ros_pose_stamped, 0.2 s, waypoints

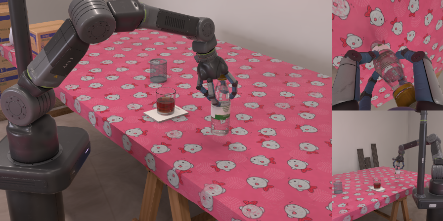R 560 281 190, 30 18 -94, 93 -26 25, 57, tips 0 -37 146, 35 0 146, 0 36 146, -37 0 146. Camera 593 -1126 770, -14 90 -41, 99 15 1
pose: {position: {x: 0.5600, y: 0.2806, z: 0.1897}, orientation: {x: 0.774, y: 0.608, z: 0.178, w: 0.024}}
gripper: {position: 0.0565}
thumb: {thumb_x: 0.0000, thumb_y: -0.0369, thumb_z: 0.1461}
index: {index_x: 0.0350, index_y: 0.0000, index_z: 0.1462}
middle: {middle_x: 0.0002, middle_y: 0.0356, middle_z: 0.1461}
ring: {ring_x: -0.0372, ring_y: -0.0002, ring_z: 0.1464}

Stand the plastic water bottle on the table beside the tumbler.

pose: {position: {x: 0.5138, y: 0.3314, z: 0.1908}, orientation: {x: 0.730, y: 0.660, z: 0.178, w: 0.008}}
gripper: {position: 0.0415}
thumb: {thumb_x: 0.0000, thumb_y: -0.0211, thumb_z: 0.1403}
index: {index_x: 0.0117, index_y: 0.0002, index_z: 0.1376}
middle: {middle_x: 0.0012, middle_y: 0.0131, middle_z: 0.1376}
ring: {ring_x: -0.0124, ring_y: 0.0004, ring_z: 0.1374}
